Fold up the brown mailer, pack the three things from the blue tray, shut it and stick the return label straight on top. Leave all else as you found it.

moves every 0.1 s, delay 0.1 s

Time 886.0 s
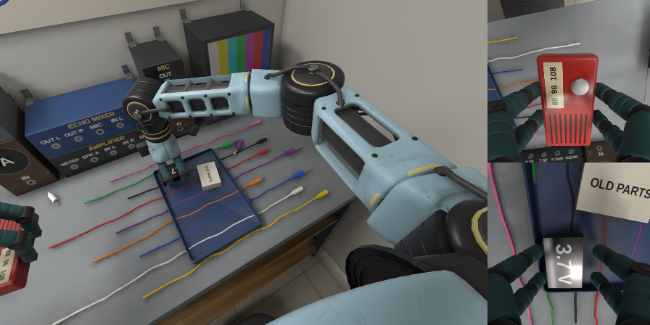C550 R454622345500600501549501413055t519463631i519534631m481534631r481464631e528555331 L416583279500600500406500465052t519533630i519465631m481465631r481534631e383531210 E470550

Rt500516497i500478495m500478495r500523495
Rt500525494i500467488m500467488r500536488
R502504499t500524493i500467486m500467486r500537486
Rr500535487
R502504498
hold
R502503498
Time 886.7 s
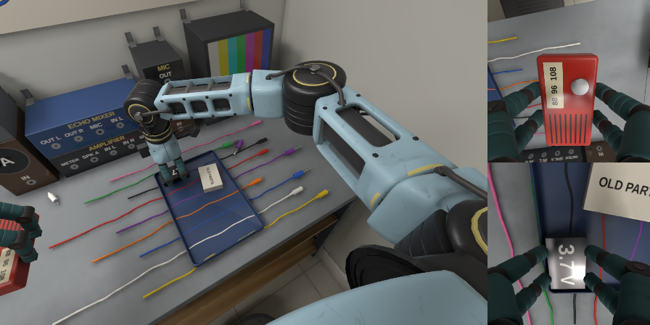C549 R454623345499600501549502413039t519470629i519525630m481526630r481471630e529555331 L416583279500600500406500465052t519533630i519465631m481465631r481534631e383531210 E470550

R502494498
R502483498499502499500
R505474499499509500500
R509471500500517500500e507484502
R514477500500526500500e511486503 Le501497501
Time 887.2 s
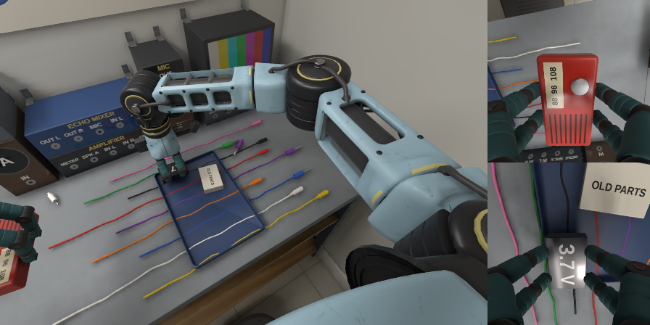C550 R455615345500600501541501409038t519471629i519525630m481526630r481471630e531552331 L416583279500600500406500465052t519533630i519465631m481465631r481534631e383531210 E470550

R516485500499533500500e513489503
R518492501499539500500e516494503
R519495501499542500500
R520497501500543500500
R520497501500544500500
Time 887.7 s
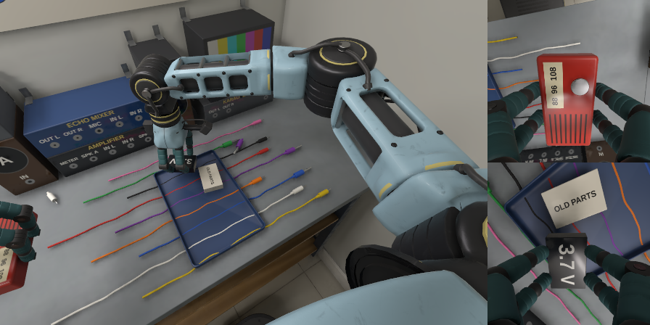C550 R463610345500600501483500401038t519471629i519525630m481526630r481471630e538547333 L416582279500600500406500465052t519533630i519465631m481465631r481534631e383530209 E470550

R520498501500544500500
R520498501499544500500
R520498500499543500500
R520498500499543500500
R520498501500543499500t500521493i500471486m500470486r500532485
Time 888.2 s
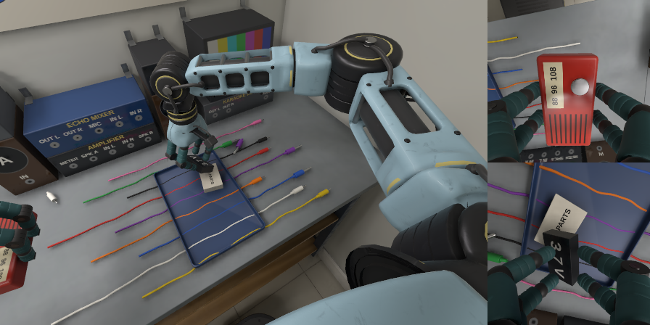C550 R471610346500600500425500434000t519488625i519502621m481505623r481494623e547547334 L416582279500600500406500465052t519533630i519465631m481465631r481534631e383530210 E470550

R519498501500541499500t500488506i500522510m500519508r500482508
R513498500500529500500r500481508
Rt500487505m500519507
Rt500494502
Ri500505501
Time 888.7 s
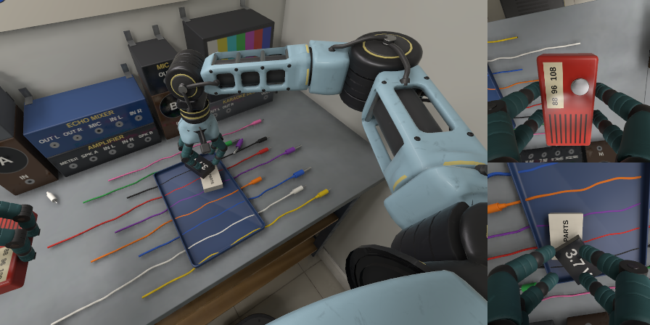C550 R476609346500600501405500468030t519476631i519522631m481523631r481477631e551546334 L416582279500600500406500465052t519533630i519465631m481465631r481534631e383530210 E470550

Rt500497500i500504500m500504500r500497500
R499500500500492500500t500487500i500514500m500513500r500487500
R496501502500482500500
R493502504500473500500
R492503505500469500500
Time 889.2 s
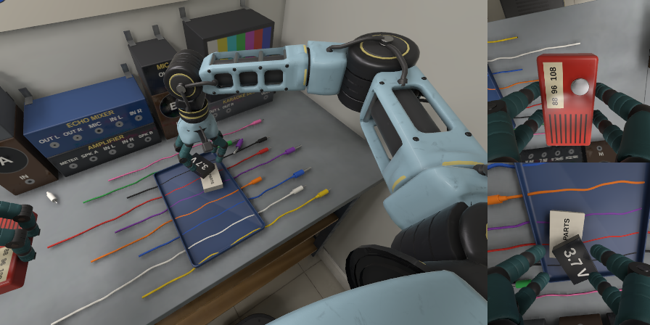C550 R475610347500600500413500452055t519464631i519535631m481535631r481465631e550547334 L416582279500600500406500465052t519533630i519465631m481465631r481534631e383530210 E470550

R491503505500469500500
R492503505500469500500
R494507503500477500500
R497513501500487500500
R500517500
